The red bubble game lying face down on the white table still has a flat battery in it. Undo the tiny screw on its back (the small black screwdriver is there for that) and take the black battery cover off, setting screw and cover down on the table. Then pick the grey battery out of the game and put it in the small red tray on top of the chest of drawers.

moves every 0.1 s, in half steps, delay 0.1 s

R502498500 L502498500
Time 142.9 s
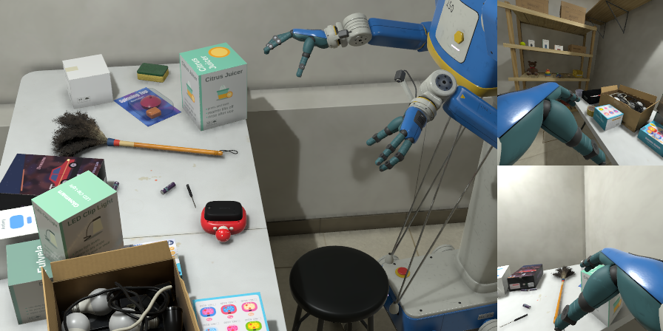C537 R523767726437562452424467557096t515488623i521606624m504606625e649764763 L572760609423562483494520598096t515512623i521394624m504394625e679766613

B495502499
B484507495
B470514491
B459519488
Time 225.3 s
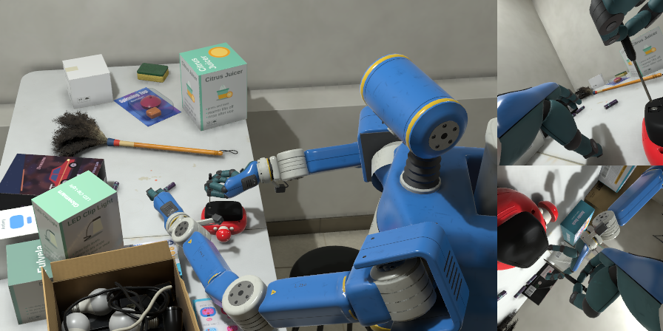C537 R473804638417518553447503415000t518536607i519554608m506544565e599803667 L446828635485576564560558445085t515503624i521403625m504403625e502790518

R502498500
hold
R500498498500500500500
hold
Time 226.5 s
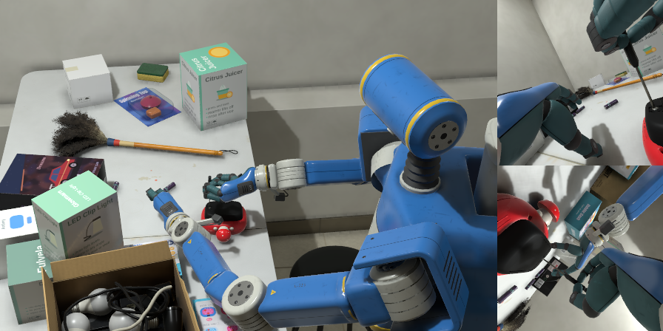C537 R472806638423519561439503421000t518536607i519554608m506544565e597810661 L446828635486576564560558445085t515503624i521403625m504403625e502790518

hold
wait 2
R502502498t501506497i502493495m500500501
R502504498t501511494i502488492
Rt502515492i503486490m500500499
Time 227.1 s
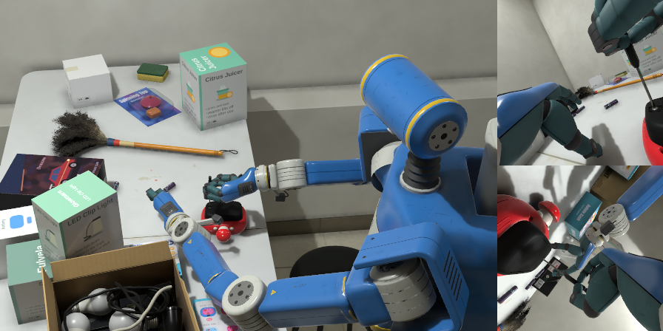C537 R473806638423518561439503421000t518536607i520554608m506544566e598811661 L446828635485576564560558445085t515503624i521403625m504403625e502790518

R500504500500498500500m500500498
R502502500500484500500m500500497
R502502502500470500500
R504502502500462500500m500501499
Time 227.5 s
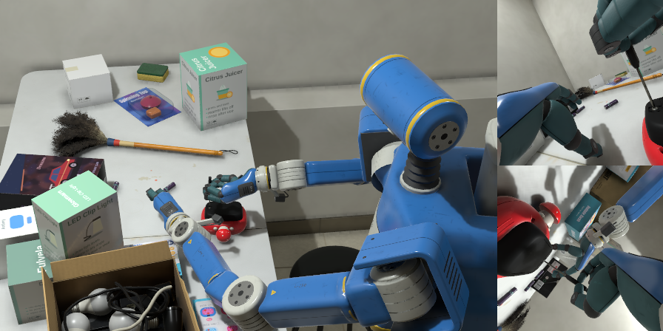C537 R473807637420518558442502419000t516537607i519554608m507544564e598809662 L446828635486576564560558445085t515503624i521403625m504403625e502790518

R502502504500460500500
R502502502500460500500
R502502502500460498500
R502500502500460498500
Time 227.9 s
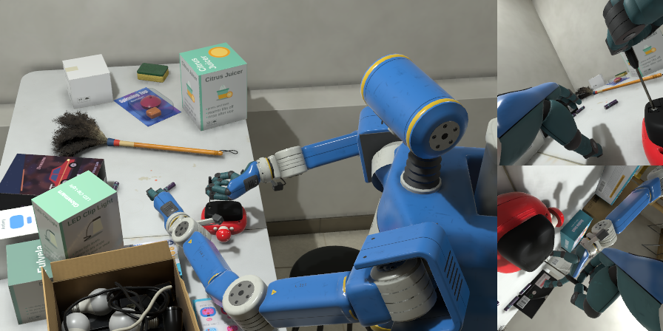C537 R472807637408518534465503406000t516537606i519554608m507545563e600789676 L446828635485576564560558445085t515503624i521403625m504403625e502790518

R502500504500460500500
R502502504500460500500
R502500502500460500500
R502500504500460500500
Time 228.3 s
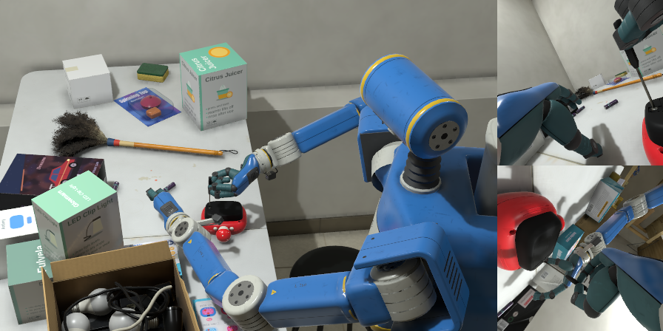C537 R473807637402518508492503400000t516537606i519554608m507545563e594769683 L446828635485576564560558445085t515503624i521403625m504403625e502790518

R500500504500460500500
R500500504500458500500
R502500502500458500500
R502500502500460500500
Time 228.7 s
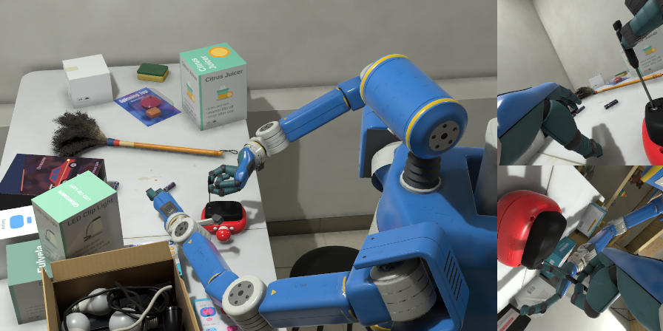C537 R472807636404518481520503402000t516537606i519554608m507545563e585759685 L446828635485576564560558445085t515503624i521403625m504403625e502790518

R502500502500460498500
R500500502500460498500
R500500502502458500500
R500502500500458500500
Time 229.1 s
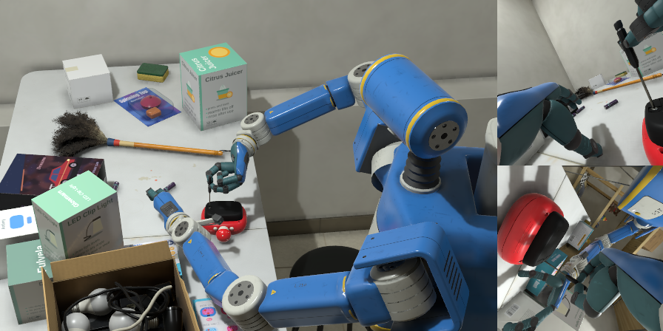C537 R473807636413518455546502411000t516537606i519554608m507545563e577762685 L446828635485576564560558445085t515503624i521403625m504403625e502790518

R500502500500458500500
R500502500500460498500
R500502500502460500500t504513493i503485488
R500502500502460500500
